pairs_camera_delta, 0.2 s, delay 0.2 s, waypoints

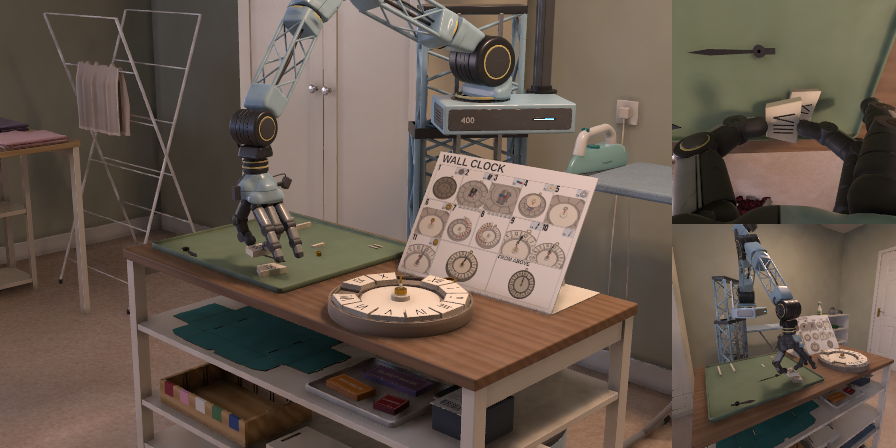R -177 52 2274, 3 97 23, 66 15 -73, 35, tips 0 -32 158, 30 106 171, 0 26 160, -30 110 168. Base. Camera 708, 0 -97 -26

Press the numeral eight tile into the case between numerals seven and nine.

position x=+24 y=+6 z=-28 rotation rx=+0.5 ry=+19.3 rz=+5.2 grip=-15 thumb thumb_x=+0 thumb_y=+3 thumb_z=-1 index index_x=+0 index_y=+0 index_z=+0 middle middle_x=+0 middle_y=-5 middle_z=-2 ring ring_x=+0 ring_y=-4 ring_z=+3 | base forward=+0 left=+0 turn_left=+0.0
